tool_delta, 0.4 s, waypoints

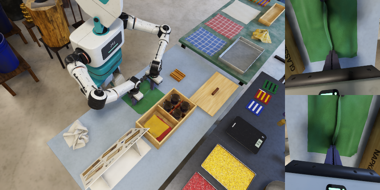R -19 1197 696, -1 100 0, 71 0 -70, 2. L 119 1198 836, 0 100 0, -71 0 70, 2. Base. Camera 1211, 3 84 54, 100 -4 0

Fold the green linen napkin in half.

R499501469500500500499 L500500469500500500499 B500500500
